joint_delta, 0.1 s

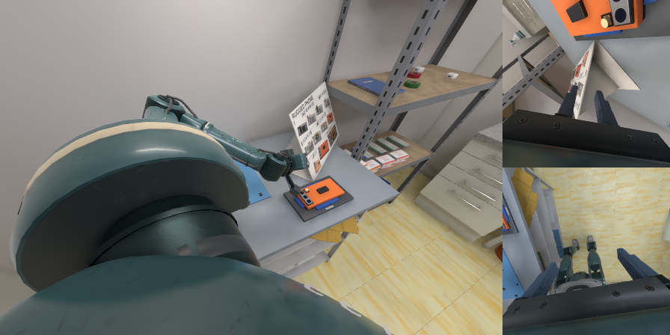R joints 121 41 -89 119 -59 97 -100, 328 -130 370, 0 0 -100, 0 -100 0, 110. L joints 44 79 -77 121 -4 -58 -45, 484 401 131, 83 27 -48, -52 69 -51, 32. Torso joints 479. Base. Head 58 43. Camera 73 71 563, 39 62 -68, 85 -53 0

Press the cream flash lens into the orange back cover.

L469501492462360536565500 B500500500
